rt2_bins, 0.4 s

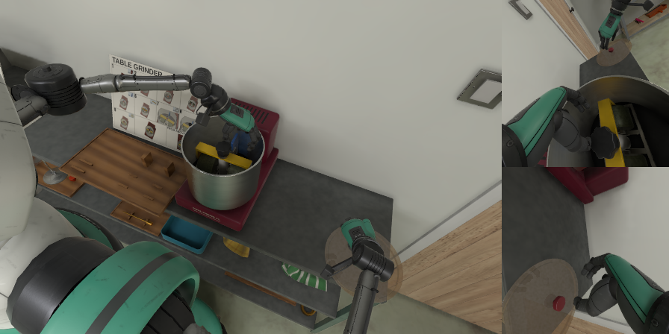R 478 -507 122, 34 -41 -84, 76 65 -1, 46, tips 15 16 124, 24 77 125, 6 77 125, -10 41 66, -21 39 59. L 531 -86 250, 2 0 -100, -40 92 -1, 52, tips 1 -9 122, 24 -76 125, 6 -76 125, -10 -43 56, -22 -42 51. Base. Camera 38 -325 833, 58 23 -78, 46 -89 8

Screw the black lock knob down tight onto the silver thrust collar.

0 128 110 105 129 129 114 134 128 128 128 128 128 128 128 128 128 128 128 128 128 128 128 105 143 127 128 128 128 144 134 126 128 128 128 128 128 128 128 128 128 128 128 128 128 128 127 128
